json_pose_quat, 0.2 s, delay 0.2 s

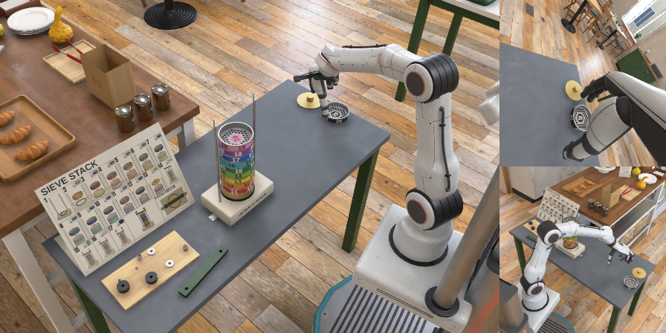R 572 -356 158, -13 -10 -99, 64 -77 -1, 120, tips 21 -4 177, 34 137 178, 9 137 178, -14 57 94, -30 55 84. Base. Camera 7 1006 1303, 38 -59 -72, -84 -54 0
{"arm": {"position": [0.572, -0.356, 0.158], "rotation": [0.023, 0.938, 0.337, -0.079], "gripper": 0.120, "thumb": [0.021, -0.004, 0.177], "index": [0.034, 0.137, 0.178], "middle": [0.009, 0.137, 0.178], "ring": [-0.014, 0.057, 0.094], "little": [-0.030, 0.055, 0.084]}, "base": [0.000, 0.000, 0.000]}

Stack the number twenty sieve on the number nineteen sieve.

{"arm": {"position": [0.558, -0.444, 0.110], "rotation": [0.022, 0.959, 0.271, -0.081], "thumb": [0.021, -0.005, 0.177], "middle": [0.009, 0.138, 0.178]}}
